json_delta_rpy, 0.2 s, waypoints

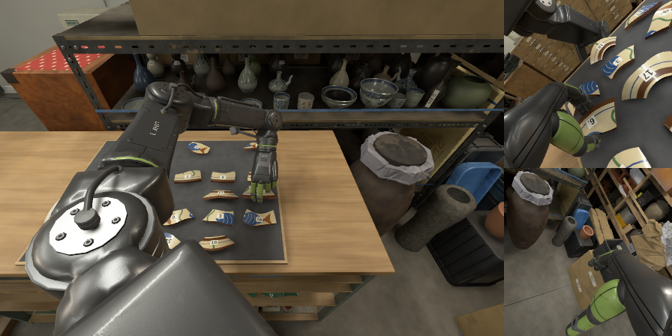R 334 -353 363, 0 0 -100, 100 0 0, 96, tips 15 -12 123, 21 106 124, 4 106 125, -13 107 122, -28 104 102. L 394 348 42, -4 -7 -100, 80 59 -8, 39, tips 15 -20 124, 24 -75 125, 6 -73 125, -10 -40 62, -21 -40 55. Base. Head 46 46. Camera 78 57 592, 49 50 -72, 71 -70 0

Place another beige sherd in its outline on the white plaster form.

{"right": {"position": {"x": -0.1, "y": -0.1, "z": 0.0}}, "left": {"position": {"x": -3.2, "y": 2.7, "z": 23.0}, "rotation": {"roll": 0.4, "pitch": -0.3, "yaw": 2.5}, "grip": 0.25, "thumb": {"thumb_x": 0.4, "thumb_y": -10.8, "thumb_z": -1.8}, "index": {"index_x": -0.5, "index_y": 6.5, "index_z": -0.8}, "middle": {"middle_x": 0.0, "middle_y": 5.6, "middle_z": -1.1}, "ring": {"ring_x": 0.0, "ring_y": 0.0, "ring_z": -2.1}, "little": {"little_x": 0.0, "little_y": 0.0, "little_z": -2.0}}, "base": {"forward": 0.1, "left": 0.0, "turn_left": 0.0}, "head": {"pan": -0.1, "tilt": 0.0}}
